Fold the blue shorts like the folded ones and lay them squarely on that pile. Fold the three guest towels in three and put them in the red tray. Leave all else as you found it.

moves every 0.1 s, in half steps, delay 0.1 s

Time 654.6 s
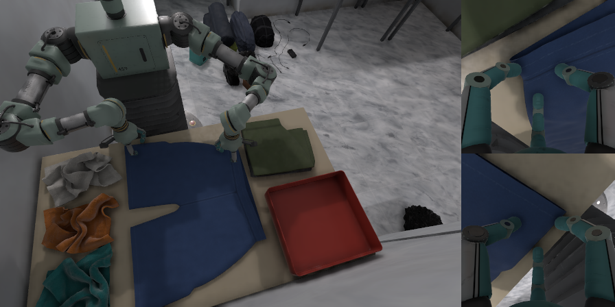C564 R407718364501600500473500596055t500465647i531518647m469518647e342651338 L509717358500600500526500404055t500535647i531482647m470483647e539669420

hold
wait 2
L498498501
R499500503 L498500501
R499504503 L498504501
R496506502 L498504501
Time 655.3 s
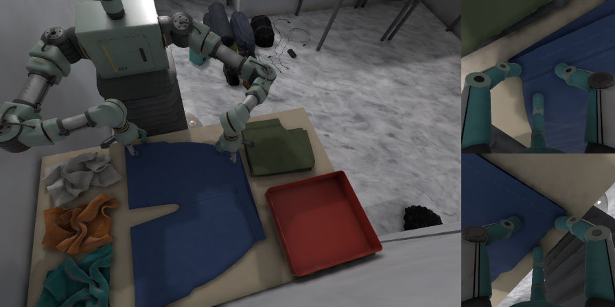C564 R408719364501600500473500596055t500465647i531518647m469518647e342652338 L509718358500600500526500404055t500535647i531482647m470483647e539669420

R496504502 L498504501
R496504502 L496504502
R498504501 L496506502
R498504501 L496506502
L498504501501500502500
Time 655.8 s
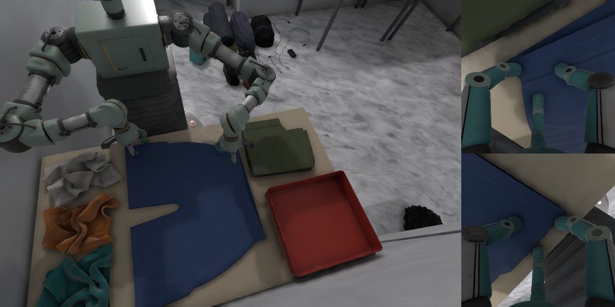C564 R408720365501600500473500596055t500465646i531518647m469518647e343653338 L509719358500600500526500404055t500535647i531482646m470483647e539670421

hold
Lm499499500
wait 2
Lt500501500
hold
L496502502
hold
Lt500501501
Rt500499501
Li500499501m499499501
Rt500504500i496498500m505497500 Lt500495500i496502500m504502500
Rt500505500
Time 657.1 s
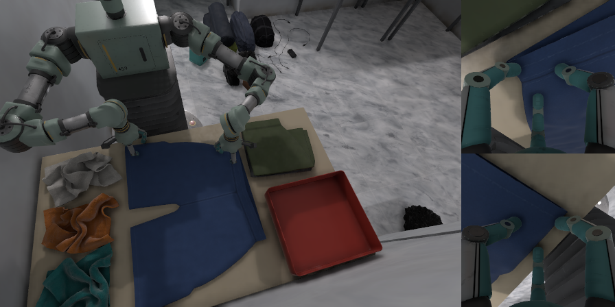C564 R408720364501600500473501596055t500465647i531518646m469518647e343653338 L509719358500600500526500404055t500535647i531482646m469482647e539670420

Rt500505500 Lt500494500m504503500
Rt500505500i496498500m505497500 Lt500494500i496502500m504503500
R497502504t500505500i496498500m505497500 L497504504t500494500i496502500m504503500
Rt500505500i496498500 Lt500494500m504503500
Rt500505500i496498500m505497500 Lt500494500i497502501m505502500
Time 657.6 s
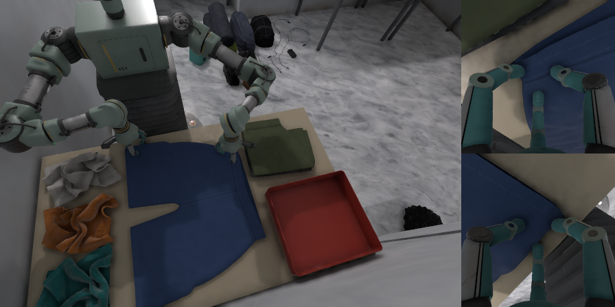C564 R408720364501600499473501596041t500471647i525515646m477513647e343653338 L509719357500600500526500404043t500528647i526485646m474485647e539670420

Rt500505500i496497500m505497500 Lt500494500i497502501m505502500
R497504504t500505500m505497500 Lt500494500i496502501m505503500
Rt500505500i496497501m505497500 Lt500493499i496503500m505503500
Rt500505500m505497500 L499504503t500493500i495503500m505503500
Rt500500499i496497500m505497500 Lt500493500i495503500m505503500
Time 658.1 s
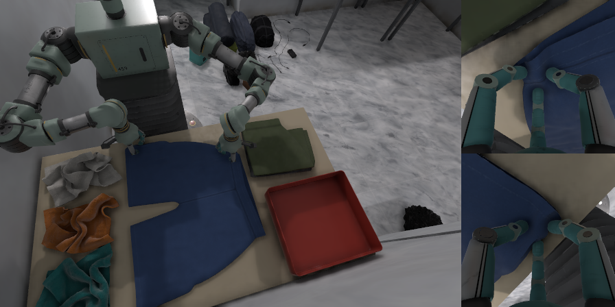C564 R408720364501600499473501596029t500476647i520512647m483510647e343653338 L509719358500600500526500404031t500521647i522487647m480488647e539670420

R496504502t500499500i495497500m506497500 Lt500494500i495503500m505503500
Ri495497500m506497500 Lt500493499i495503500m506503499
R496502502i495498500m506497499 L497504504t500493499i495503500m506504499
Ri495498500m506496499 Lt500493499i495503500m506504499
Ri495497500m506496499 Lt500493499i495503499
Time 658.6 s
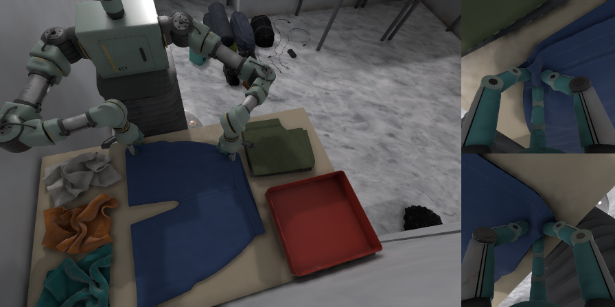C564 R408720364501600500473501596019t500476646i514508647m490506647e343653338 L509719357500600500526500404017t500513647i517490647m485491647e539670420

R496504502i495497500 Lt500499499i495503500m506504499
Ri495497500m505497499 Li495503500m502502499
Ri495497500m506497499 Li495503500
Ri495497500 L499502503i494503499
Ri499500499m507497499 Li494503499
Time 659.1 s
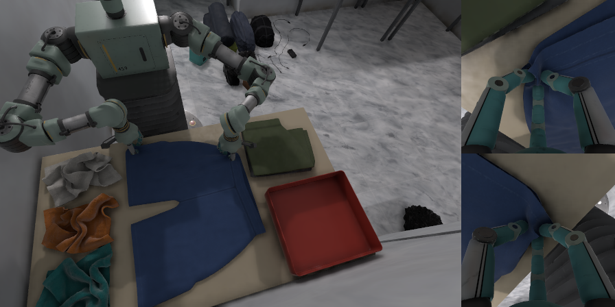C564 R408720365501600500473501596013t500475647i510505647m493503648e343653338 L509719358500600500526500404013t500513647i513493647m486492648e539670420

R497504499t500507498i491496495m511495494 L499504503i494503500m502501499
R497504499t500518492i478489485m523488483 Lt500494497i493504496m509504496
Rt500526487i467483474m531483471 Lt500484492i481510487m521512487
Rt500525486i466484471m533483469 Lt500475485i471516476m532518477
Ri467485472m533485470 L499502503t500473483i469517473m533519473
Ri467486473m533486471
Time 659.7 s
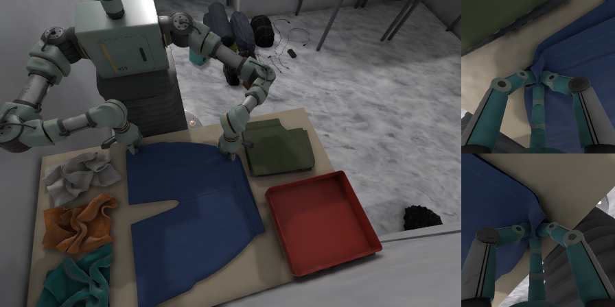C564 R408720364501600500473500596006t500482644i509500646m495498646e342653338 L509719358499600500526500403006t500511646i509495646m490494646e539670420

Rt500521488 Lm530517475
R496504502
hold
L499504503
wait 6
L499502503
R496504502
hold
L499504503
hold
hold
hold
hold
R496498502 L499502503
R496492502 L500500504
R496482502 L498496505
R498468501 L498492508
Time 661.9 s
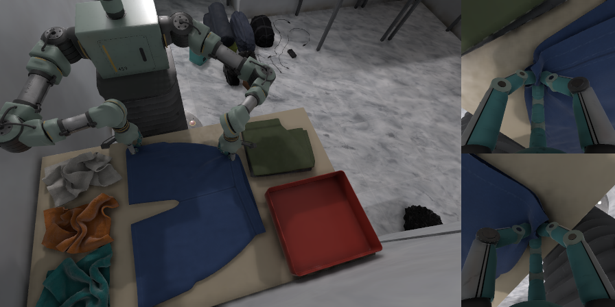C564 R408719364501600500473500596006t500482644i509500646m495498646e342653338 L509719358499600500526500403006t500511646i509495646m490494646e539670420

R499452503501500502500 L497484511
R499442503 L498478513
R497436504 L497474515
R497434504 L495472516
R496432502501502502500 L493470517
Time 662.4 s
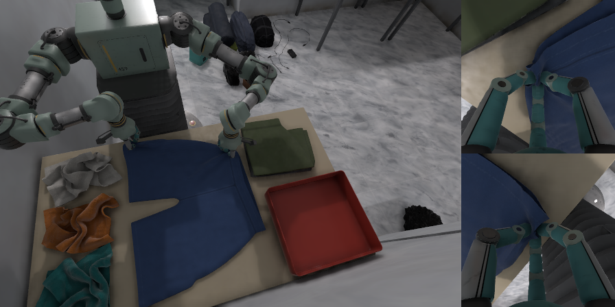C564 R408708365500600500473500596006t500482644i509500646m495498646e343646338 L508716360499600500526500404005t500511646i509495646m491494646e540669421

R498432501 L494470519
R498432501 L494468519
R499432503 L493468520
R497432504 L492466523
R497432504 L491466525501500497500
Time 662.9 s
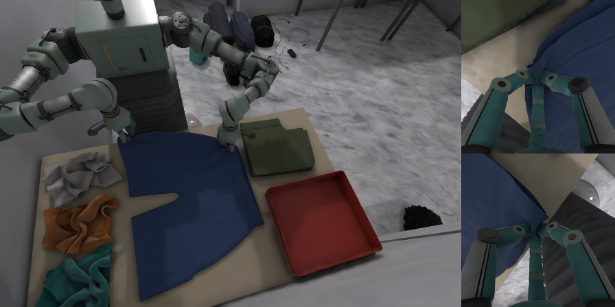C564 R408694365500600501474499597006t500482644i509500646m495498646e343636339 L507710364500600500526500404005t500511646i509495646m491495645e542665423

R497432504 L490462528
R497432504 L488462529
R497432504 L489460531
R497432504 L491460530
R496432502 L491458530e508470511
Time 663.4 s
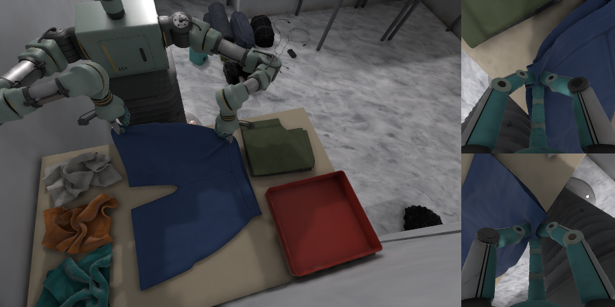C564 R408679365500600501474499597006t500482644i509500646m495498646e342626341 L505702370501600500526500404005t500511646i509495646m491495645e543661425

R495432503 L492456527
R496432505 L491452525
R496432505 L490450524
R497432504 L492446523
R497432504 L494444522
